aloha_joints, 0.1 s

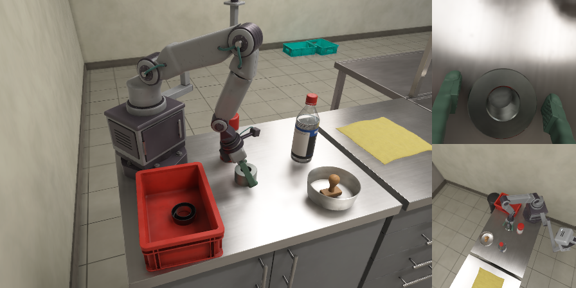R joints -12 63 139 158 43 -20, 310 123 852, 26 32 -91, 78 -63 0, 100. Camera 729 -548 1488, -53 64 -56, 78 63 -1
[-0.208, 1.094, 2.429, 2.756, 0.756, -0.355, 1.00]

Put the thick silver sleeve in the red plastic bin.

[-0.209, 1.106, 2.423, 2.760, 0.761, -0.359, 1.00]
